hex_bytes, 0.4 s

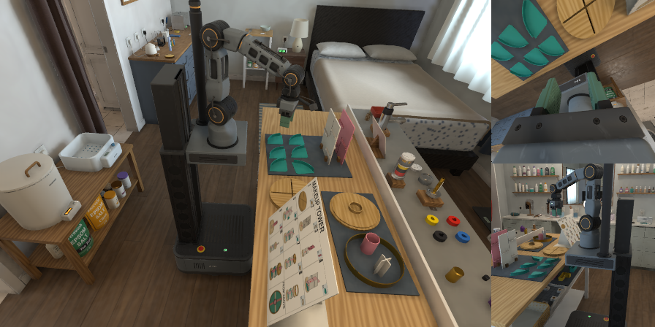R 190 548 948, 0 100 -1, -39 -1 -92, 47. Base. Camera 900, 2 64 77, 100 -3 0

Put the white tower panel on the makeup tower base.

A194048868097FEB9E9F2800800800
